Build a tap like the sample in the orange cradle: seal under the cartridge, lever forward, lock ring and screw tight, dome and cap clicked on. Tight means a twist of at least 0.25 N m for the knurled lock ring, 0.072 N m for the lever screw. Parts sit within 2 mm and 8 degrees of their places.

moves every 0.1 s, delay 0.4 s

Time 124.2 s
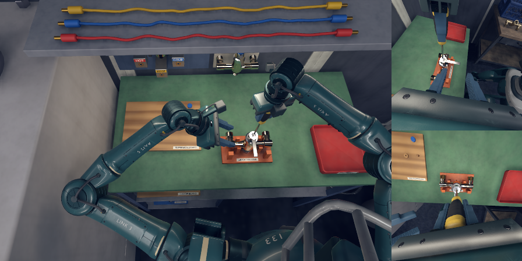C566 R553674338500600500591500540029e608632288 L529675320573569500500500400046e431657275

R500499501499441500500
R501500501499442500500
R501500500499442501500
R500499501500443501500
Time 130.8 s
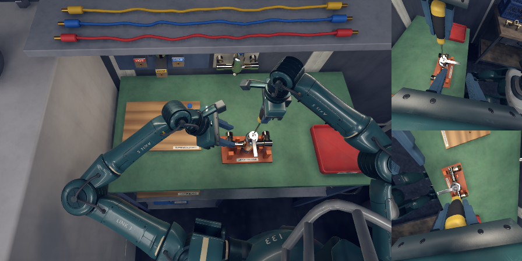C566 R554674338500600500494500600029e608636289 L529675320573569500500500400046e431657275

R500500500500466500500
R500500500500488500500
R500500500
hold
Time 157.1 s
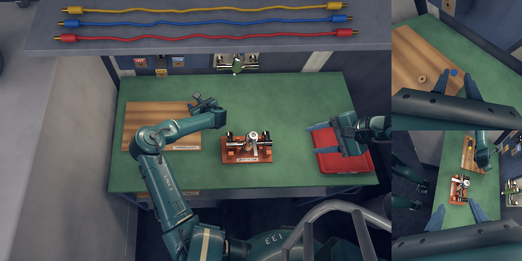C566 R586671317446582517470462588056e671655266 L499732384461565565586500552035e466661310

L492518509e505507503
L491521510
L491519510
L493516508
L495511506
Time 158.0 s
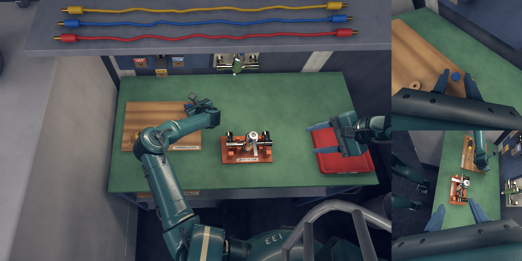C566 R586671317446582517470462588056e671655266 L495741388461566564585500552035e468666311

hold
hold
hold
L500498500
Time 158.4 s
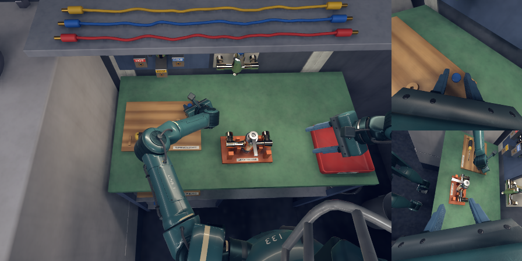C566 R586671317446582517470462588056e671655266 L494743389461566565586500552035e469667311

L500489500
L501479500
L505474496
L509473493
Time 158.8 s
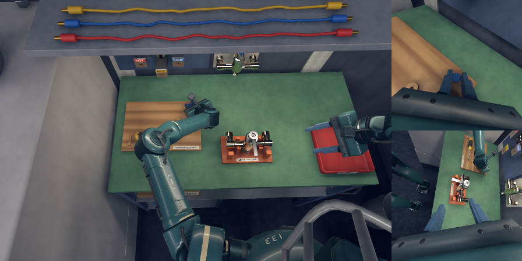C566 R586671317446582517470462588056e671655266 L494743390461566565586500552020e469667311

L511482491
L510492492e503493501
L507498495e503495501
hold
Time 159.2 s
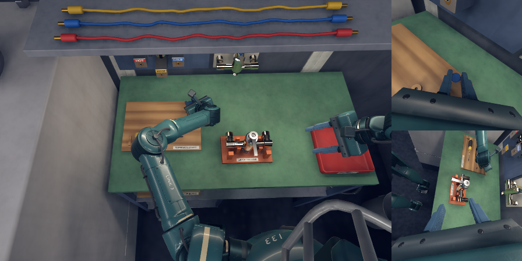C566 R586671317446582517470462588056e671655266 L495736389461566565586500552020e467663310

hold
hold
L509493492500509500500
L520484483500519500500
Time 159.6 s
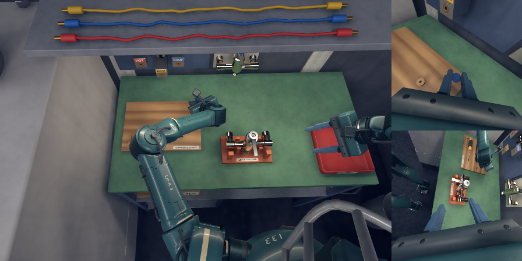C566 R586670317446582517470462588056e671654266 L499730386461565565586500552020e467660310

L528476475500527500500
L534472469500532500500e471482478
L538471466500535500500e468490475
L539470465500536500500e469496474
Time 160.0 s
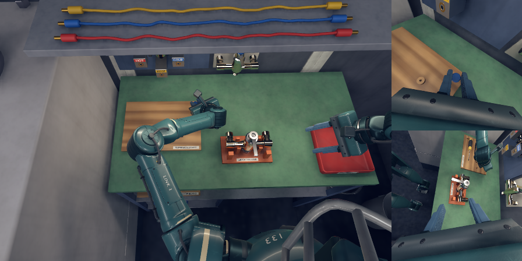C566 R586671317446582517470462588056e671654266 L502728383467566568590500543020e465659309

L539471464500535499500
L540472461499535499500
L542475458500534500500
L544478455500532500500e493488489
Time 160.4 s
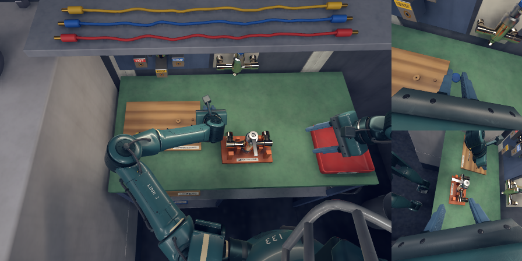C566 R586670317445582517470462588056e671654266 L517716369502565576600500497020e453653301

L542484454500528500500e501487496
L539490457500523500500e505489502
L530496467499516499500e507493505
L521499477499509499500
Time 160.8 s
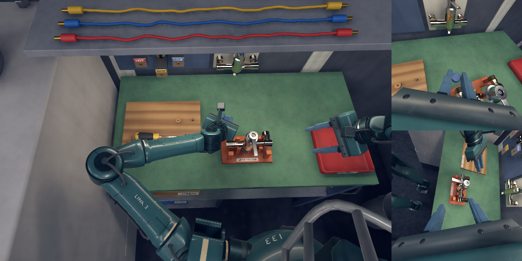C566 R586671317446582517470462588056e671654266 L533705351539565565586500448020e444650292

L511500488500504500500
hold
hold
hold
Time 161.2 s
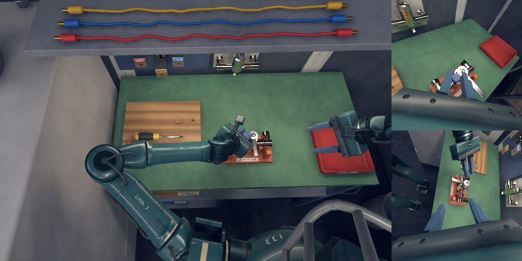C566 R586671317446582517470462588056e671654266 L548701334556566550567500426020e445646292

hold
L508500508
L516501514
L515505512
L509507507
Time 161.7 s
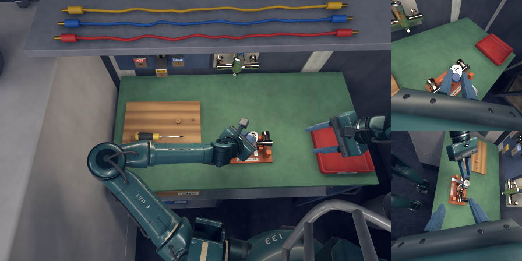C566 R586671317446582517470462588056e671654266 L549702332557566549565500424020e446645293

L503509503
L501510501
L501510501
L500509501
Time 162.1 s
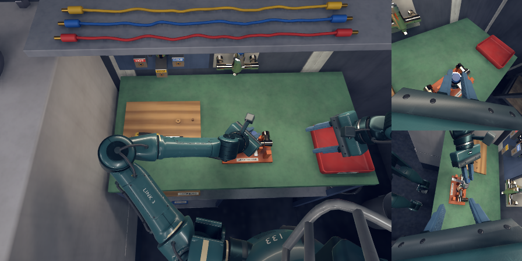C566 R586671317446582517470462588056e671654266 L555703336557566549565500424020e452645297

L500510501499500500500e502501502
L500509501e504499502
Le503500502
hold
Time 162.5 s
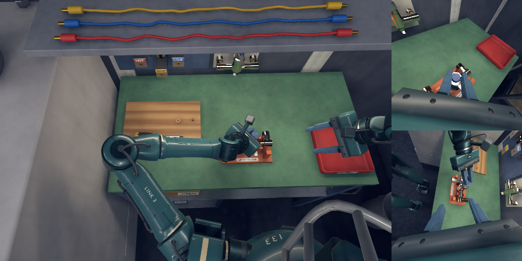C566 R586670317446582517470462588056e671654266 L555705337557565550565500424020e453647299

L500508501
L500503501
L499499500
L499498500
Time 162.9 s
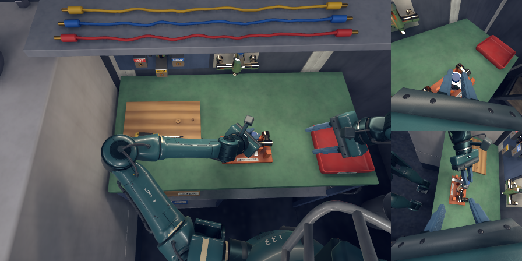C566 R586671317446582517470462588056e671654266 L555706337558564550565500424020e452647299

hold
hold
L500498500500500500515
hold
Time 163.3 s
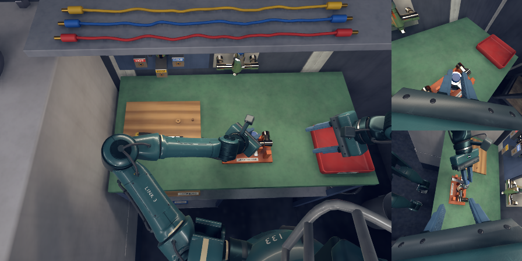C566 R586671317446582517470462588056e671655266 L555706337558565549565500424020e453647299

hold
hold
hold
hold
L493486495
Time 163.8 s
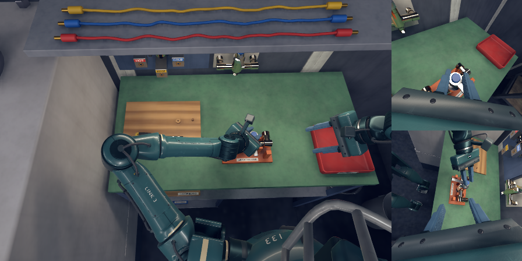C566 R586670317446582517470462588056e671654266 L555705337557566549565500424033e453646299

L485472490
L473465487
L462467487
L455473489
L454481492500500500500
